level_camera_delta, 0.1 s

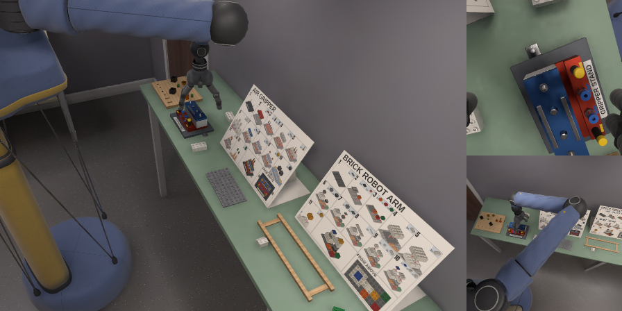R -116 875 1371, -2 100 0, -100 -2 -3, 145, tips 0 -86 178, 15 82 180, -15 82 180. Base. Camera 1004, 2 65 76, 100 -4 0

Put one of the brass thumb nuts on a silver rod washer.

R500500500500500500508t500494498i500508498m500509498 B500500500
